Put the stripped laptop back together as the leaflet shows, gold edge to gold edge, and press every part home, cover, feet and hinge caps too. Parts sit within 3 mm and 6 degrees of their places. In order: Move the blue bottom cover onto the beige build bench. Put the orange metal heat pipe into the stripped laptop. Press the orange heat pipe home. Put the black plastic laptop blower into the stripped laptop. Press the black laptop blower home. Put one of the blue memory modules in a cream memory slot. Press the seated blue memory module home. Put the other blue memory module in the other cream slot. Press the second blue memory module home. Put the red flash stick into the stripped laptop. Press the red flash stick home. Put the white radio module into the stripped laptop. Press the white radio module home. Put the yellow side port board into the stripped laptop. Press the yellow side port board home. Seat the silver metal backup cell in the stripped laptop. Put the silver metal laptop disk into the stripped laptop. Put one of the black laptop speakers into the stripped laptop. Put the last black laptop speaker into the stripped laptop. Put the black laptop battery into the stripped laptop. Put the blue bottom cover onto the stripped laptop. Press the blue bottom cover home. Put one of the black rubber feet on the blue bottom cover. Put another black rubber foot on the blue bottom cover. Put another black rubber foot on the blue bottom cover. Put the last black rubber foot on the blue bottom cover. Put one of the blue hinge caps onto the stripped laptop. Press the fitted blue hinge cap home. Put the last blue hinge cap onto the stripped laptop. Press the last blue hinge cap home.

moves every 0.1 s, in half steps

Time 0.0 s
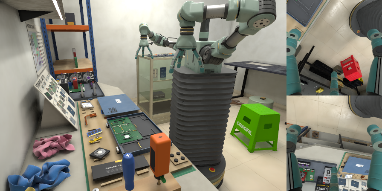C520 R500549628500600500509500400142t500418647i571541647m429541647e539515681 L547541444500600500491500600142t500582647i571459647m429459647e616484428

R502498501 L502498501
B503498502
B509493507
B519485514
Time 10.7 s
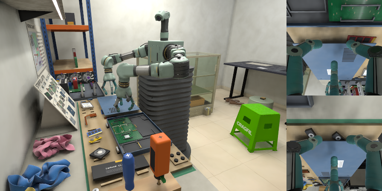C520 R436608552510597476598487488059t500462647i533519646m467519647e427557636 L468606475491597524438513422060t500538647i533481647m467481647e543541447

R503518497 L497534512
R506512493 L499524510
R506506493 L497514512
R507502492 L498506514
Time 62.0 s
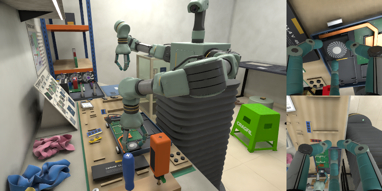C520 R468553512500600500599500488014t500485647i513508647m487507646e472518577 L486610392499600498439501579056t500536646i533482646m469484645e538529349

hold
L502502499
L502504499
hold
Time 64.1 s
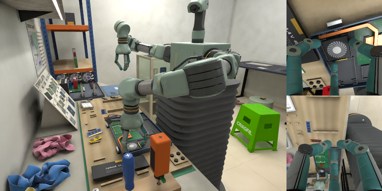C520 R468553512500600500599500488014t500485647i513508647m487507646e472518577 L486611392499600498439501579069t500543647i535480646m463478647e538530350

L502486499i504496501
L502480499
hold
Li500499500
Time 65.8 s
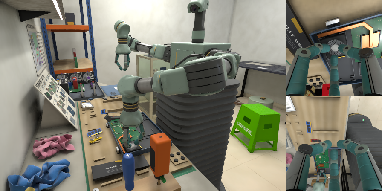C520 R468553512500600500599500488014t500485647i513508647m487507646e472518577 L486608393499600499439500579021t500519646i516491645m485491645e538528350

L501500502t500499500i498501500m502501500
L501500502t500506503i507496504m492495504
hold
L502500501502500499500
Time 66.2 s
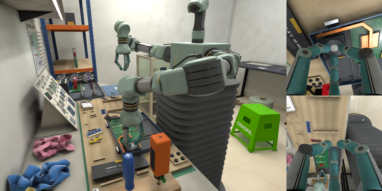C520 R468553512500600500599500488014t500485647i513508647m487507646e472518577 L486609393499600499439500579022t500519646i516491646m484491646e538529350

hold
L502500501
L502500501
L502502501
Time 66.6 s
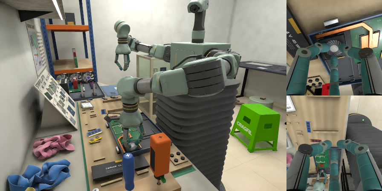C520 R468553512500600500599500488014t500485647i513508647m487507646e472518577 L486609393500600500439500579024t500520646i517490646m483490646e538529350

L502504499
L502504499
L502504499
L502504501
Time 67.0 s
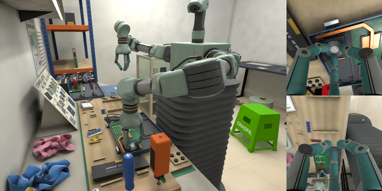C520 R468553512500600500599500488014t500485647i513508647m487507646e472518577 L486610393500600500439500579024t500520646i517490646m483490646e537530350

L502506501
L504506501
hold
L504508501
L502498501t500501501
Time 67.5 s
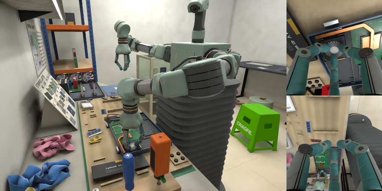C520 R468553512500600500599500488014t500485647i513508647m487507646e472518577 L486610393500600500439500579024t500519646i517490646m483490646e537530350

Li500500501
Lm500501501
hold
Lt500502500
hold
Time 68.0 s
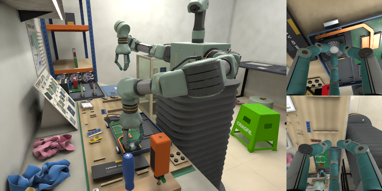C520 R468553512500600500599500488014t500485647i513508647m487507646e472518577 L486610393500600500439500579024t500521647i517490647m483490647e537530350

L502494501t500505500i505498500m495497500
L499472502t500508500i510495500m490495500
L485454508502500501500
L455444524505500504500i504497500m496497500
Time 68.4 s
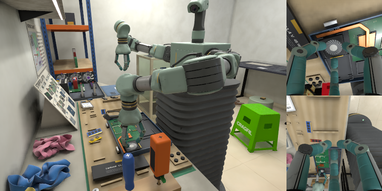C520 R468553511500600500599500488014t500485647i513508647m487507646e472518577 L484606394500600501439499579042t500528647i525486647m475486647e537528350

L425452543511500505500m500499500
L403466555515502506500i499500500
L391476560518502509500
L386484560518502509500
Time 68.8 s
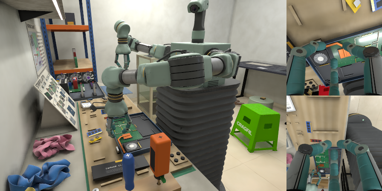C520 R468553512500600500599500488014t500485647i513508647m487507646e472518577 L467600403496599510440490579042t500529647i525485647m475485647e528527357

L388484561518500509500
L391484560518500509500
L400486556516500511500
L418488545514500510500
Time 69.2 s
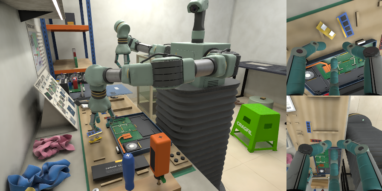C520 R468553512500600500599500488014t500485647i513508647m487507646e472518577 L449598414492598520441479578042t500529647i525485647m475485647e517530369

L440490533510500507500
L468494516
hold
hold
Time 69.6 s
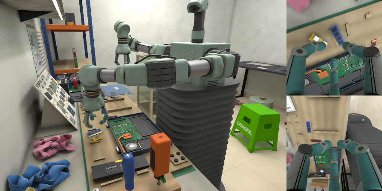C520 R468553512500600500599500488014t500485647i513508647m487507646e472518577 L442597417490597523441475577042t500529647i525485647m475485647e513532375

hold
hold
hold
L501500502503488497500
L499502504506472493500
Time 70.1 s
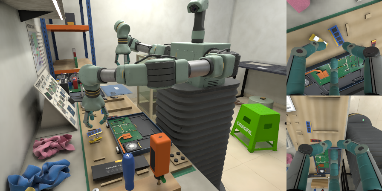C520 R468553512500600500599500488014t500485647i513508647m487507646e472518577 L442597417489597523441475577042t500529647i525485647m475485647e513532375

L498508506512452489500
L496510505515438486500
L496514507518430482500
L496514507520426481500
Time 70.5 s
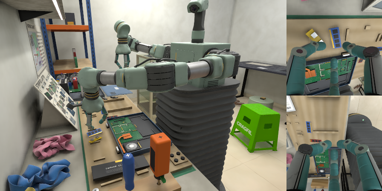C520 R468553512500600500599500488014t500485647i513508647m487507646e472518577 L441599418489596527417476551042t500529647i525485647m475485647e512535375

L495512509520424481500
L495514509520424481500
L495518511518428482500
L494528513515438486500
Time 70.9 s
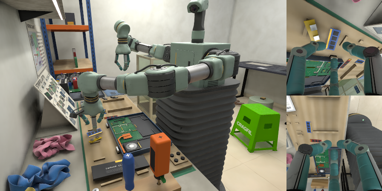C520 R468553512500600500599500488014t500485647i513508647m487507646e472518577 L440602420487594532402482513042t500529647i525485647m475485647e513540374

L493540517511460491500
L494548519506480495500
L495544517
L498534514
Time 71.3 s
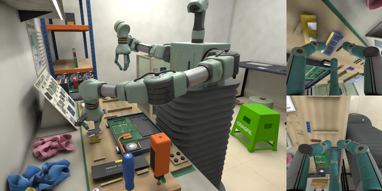C520 R468553512500600500599500488014t500485647i513508647m487507646e472518577 L438610423485593535401488489042t500529647i525485647m475485647e512546377

L500518508
hold
hold
hold
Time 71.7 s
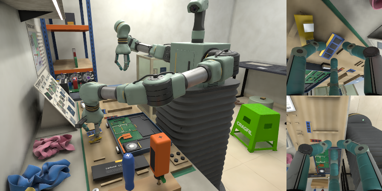C520 R468553512500600500599500488014t500485647i513508647m487507646e472518577 L438612424485593534401488489041t500529647i524486647m475485647e512547378

hold
Lt500491500i493504500m508505500
Lt500487500i490506500m511507500
Lt500490500i492505500m508505500
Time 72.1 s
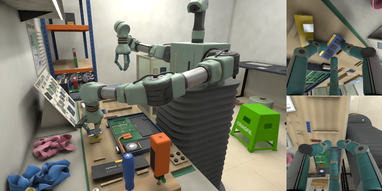C520 R468553512500600500599500488014t500485647i513508647m487507646e472518577 L438612424485593534401488489032t500524648i522487648m481489647e512547378

Lt500494497i492505497m505503497
L504506501t500492496i490507495m506503496
hold
L504506501
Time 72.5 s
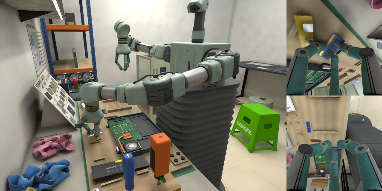C520 R468553512500600500599500488014t500485647i513508647m487507646e472518577 L437612424484593534401487489027t500522647i521487648m484492645e512547378

L503506503
hold
L503508503
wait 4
L506484502
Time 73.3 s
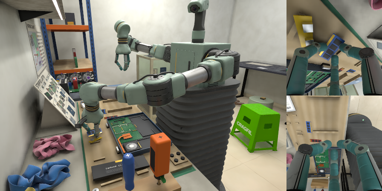C520 R468553512500600500599500488014t500485647i513508647m487507646e472518577 L437612424484593534401487489027t500521647i521486647m484493645e511547378

L512462503500502500500
L525444507495520503500
L543442509490540505500t500498499i492506497m502498500
L557458512483562508500
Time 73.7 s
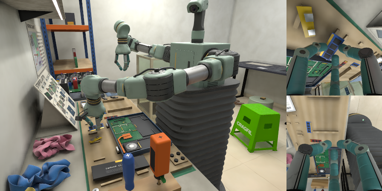C520 R468553512500600500599500488014t500485647i513508647m487507646e472518577 L442605426487594532401486503025t500519646i521486648m484494645e512542376

L564476515481576509500
L566490515478582510500
L566496515476584510500
L566496515476584510500
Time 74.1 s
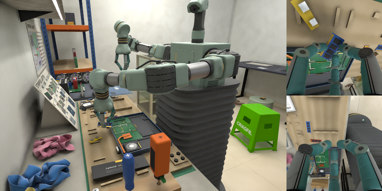C520 R468553512500600500599500488014t500485647i513508647m487507646e472518577 L453603428495597524415483551025t500519646i521486648m484494645e513536374

L568496518476586510500
L568496518476586510500
L568496516476586510500
L568498516476584510500
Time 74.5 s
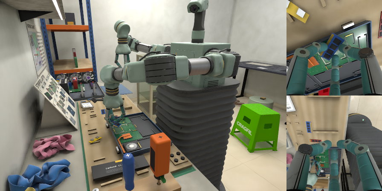C520 R468553512500600500599500488014t500485647i513508647m487507646e472518577 L464603431498599511453489587025t500519646i521486648m484494645e513529375

L568498516476584510500
L566504517476582510500
L562510516479576508500
L549524512486552506500
